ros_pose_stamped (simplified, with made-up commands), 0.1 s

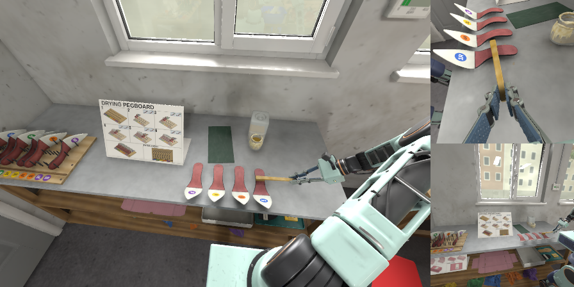R 441 -178 46, 4 72 -70, 100 3 8, 13. Base. Head 6 49. Camera -3 144 763, 66 7 -75, 10 -99 0
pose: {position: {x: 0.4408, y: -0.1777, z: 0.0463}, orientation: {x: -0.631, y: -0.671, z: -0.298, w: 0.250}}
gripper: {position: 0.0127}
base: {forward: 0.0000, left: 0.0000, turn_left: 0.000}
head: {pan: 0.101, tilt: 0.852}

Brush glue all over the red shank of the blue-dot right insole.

pose: {position: {x: 0.4399, y: -0.1587, z: 0.0443}, orientation: {x: -0.628, y: -0.674, z: -0.297, w: 0.252}}
gripper: {position: 0.0092}
base: {forward: 0.0000, left: 0.0001, turn_left: 0.000}
head: {pan: 0.098, tilt: 0.850}
